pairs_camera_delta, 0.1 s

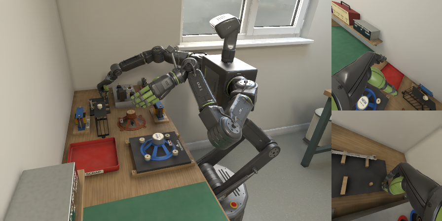R -428 -99 1535, -1 87 49, -98 -12 19, 0, tips 15 36 125, 16 57 126, 7 44 68, -10 40 61, -21 39 55. L -101 -70 889, -78 32 54, 37 -45 81, 96, tips 15 12 123, 21 -106 124, 4 -106 125, -13 -107 122, -28 -104 102. Base. Camera 698, 2 -87 -49

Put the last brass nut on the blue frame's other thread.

R: position x=+0 y=-4 z=-2 thumb thumb_x=+0 thumb_y=+7 thumb_z=-2 index index_x=+1 index_y=-7 index_z=-2 middle middle_x=+0 middle_y=+0 middle_z=-2 ring ring_x=+0 ring_y=+1 ring_z=-1 little little_x=+0 little_y=+0 little_z=-1 | L: position x=+0 y=+0 z=+0 rotation rx=-0.1 ry=+0.0 rz=+0.0 | base forward=+0 left=+0 turn_left=+0.0
